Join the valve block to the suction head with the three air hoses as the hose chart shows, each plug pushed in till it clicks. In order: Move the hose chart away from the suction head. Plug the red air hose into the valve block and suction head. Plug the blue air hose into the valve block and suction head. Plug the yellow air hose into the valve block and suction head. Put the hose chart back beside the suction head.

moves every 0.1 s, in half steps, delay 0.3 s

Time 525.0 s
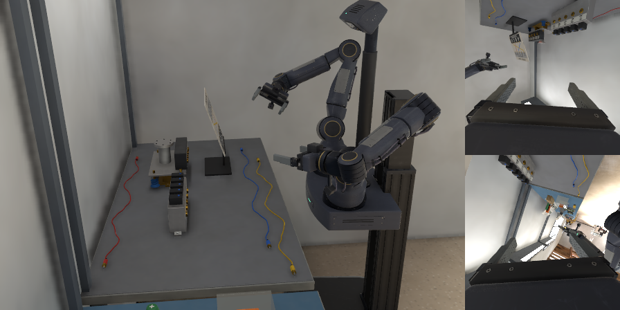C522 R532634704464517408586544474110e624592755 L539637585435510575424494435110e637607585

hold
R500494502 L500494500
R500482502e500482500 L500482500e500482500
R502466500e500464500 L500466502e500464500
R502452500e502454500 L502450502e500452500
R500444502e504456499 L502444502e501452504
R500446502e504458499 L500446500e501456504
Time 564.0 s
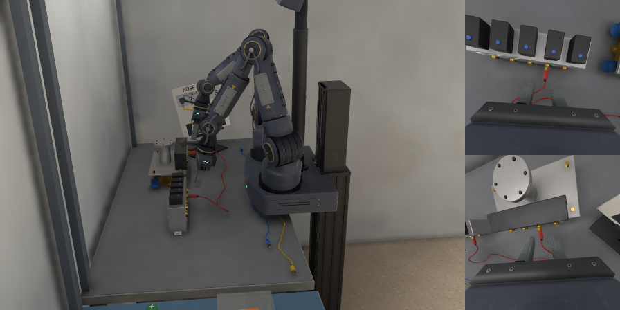C522 R453677737474594479505523597032e530581773 L464690644474597496484500599032e522568644

R479476544506532498500 L481454462498466502500e522504518
R485510546506528502500 L465466461498470502500
R491536546504524504500 L459478461498474504500
R493546540502520504500 L463492463498478504500
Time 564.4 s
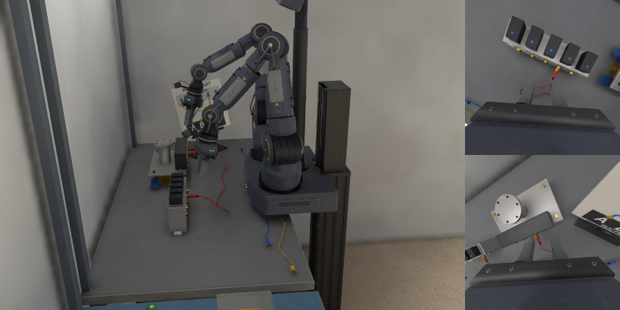C522 R447664745475596490530517594032e531574764 L466679638477597489460501592032e534566645

R495540534504518504500 L472502470498482502500
R498532526504516502500 L480506476498486500500
R498524520502512502500 L486506480498490500500
R500512510502506500500 L494504488500494502500
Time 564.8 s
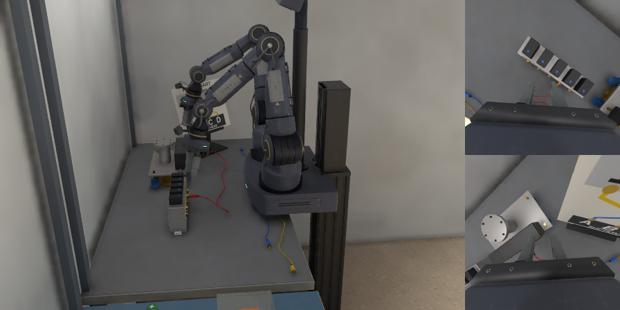C522 R444670754473596498546515587032e529576767 L458674630477596483442501582032e531568648

hold
R504498498
hold
hold
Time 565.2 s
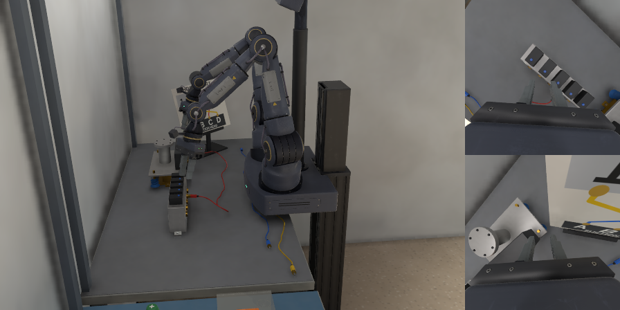C522 R443675759472596502554514583032e526579770 L454675627479596480436502577032e526569650

B494501500
B484503500
B471506499
B460509499
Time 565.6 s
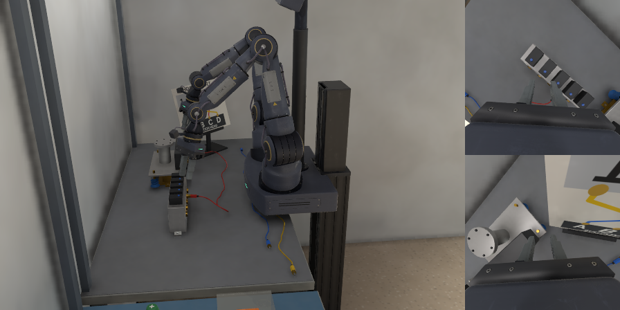C522 R444675759472596502554514583032e526579770 L454675627478596480436501577032e526569650

B451511499
B444512499
B437514498
B435514498
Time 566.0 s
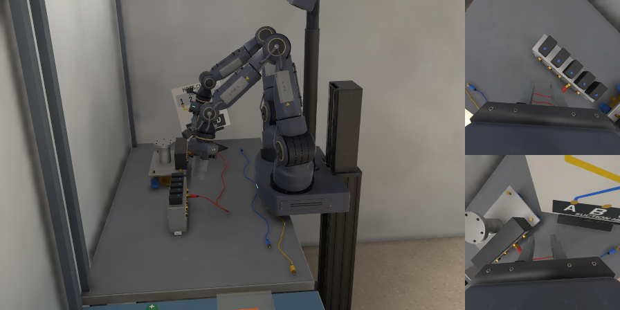C522 R458675757472596502554514583032e538578768 L468675625478596480436501577032e537569649

B432514498
B435513499
B439513499
B444512499
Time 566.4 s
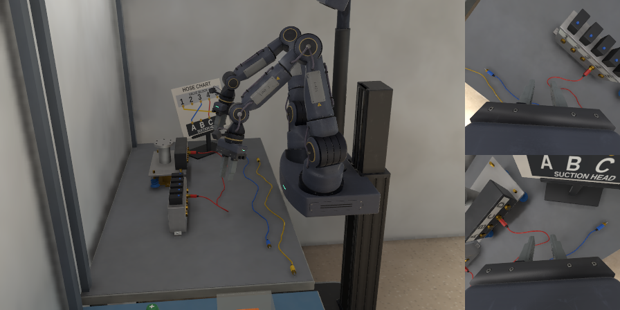C522 R484675753472596502554514583032e564579764 L494675621478596481437501577032e562569645

B453510499
B464508499
B474506499
R498500498 L498500498 B487503499
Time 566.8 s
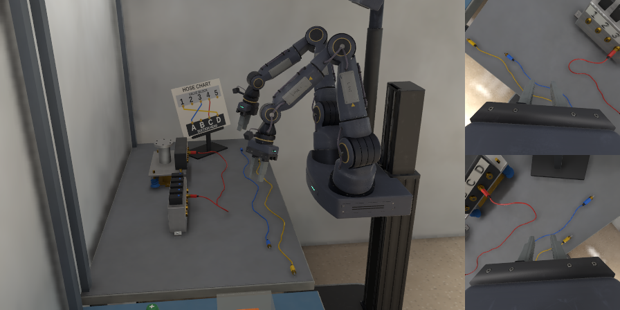C522 R510675750472596502554514583032e590579761 L519675617478596481437501578032e588569641

hold
hold
hold
hold
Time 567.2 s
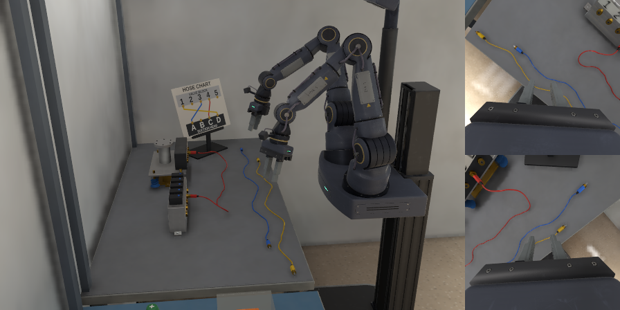C522 R519675748472596502555514583032e601579759 L528675616478596481437501578032e600569639

R506494498 L504498496
R508484502500504502500 L500502490500494500500
R514468506500508504500 L498508482500486500500
R520454512500512508500 L496512476500480500500
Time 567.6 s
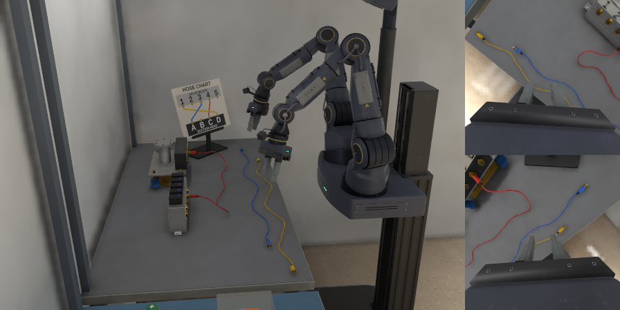C522 R519675749472596502555514583032e601579759 L527675616478596481437501578032e599569639

R526448512500514508500 L496514472500476500500
R524452516502520506500e512442368 L496516466500472502500
R516464524504526504500e498462396 L496522458498468502500
R506486526504528502500e498490468 L496522460498468500500
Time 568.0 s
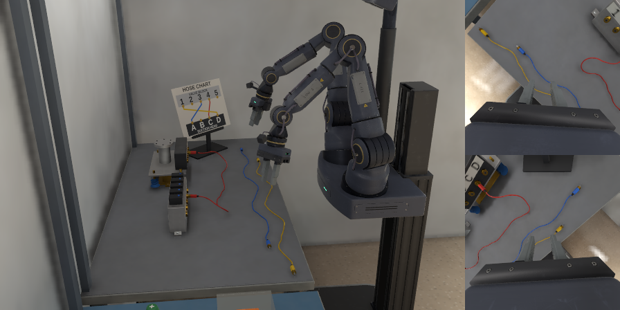C522 R521668751469595504559516579032e606574751 L526677613481596478429502571032e596570641

R502510526504526498500 L498518470498476500500
R496522524504524496500e506542614 L502514478500484500500
R490526524504524498500e498556626 L504514478500486500500
R482538528506528496500e470566616 L504516474498480500500
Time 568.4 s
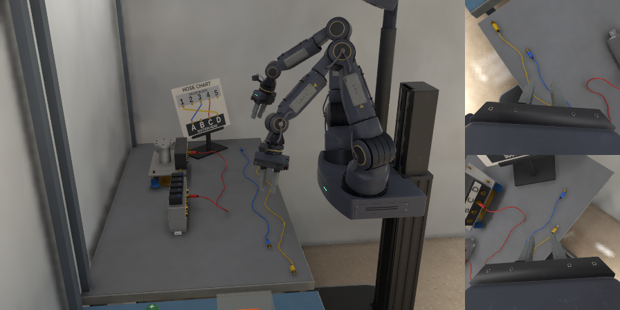C522 R524663755468594512572515567032e607566732 L525682605486595473415502553032e589574645

R478554536508534492500 L500520470498476502500
R470564546508536492500 L500522468498472502500
R470562552508536492500 L500522468498468502500
R472556556506536494500e438580564 L500522468498466502500
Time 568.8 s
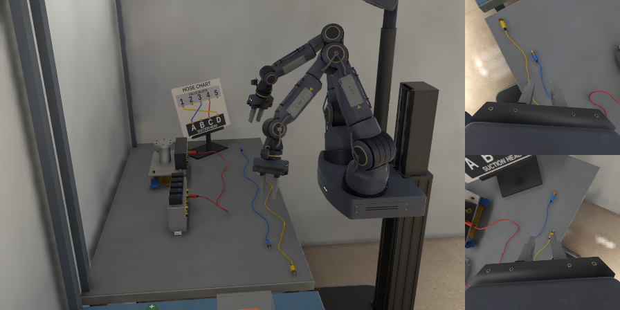C522 R521671761475595521584511553032e606576755 L525685600489595471409503542032e583577646

R474552560504536494500e448590566 L498522470498466502500
R476550562504534496500e458588556 L498522474498466502500
R476546554504528498500e462578540 L498522476498470502500
R480542546504522498500e470572532 L498524476498476502500
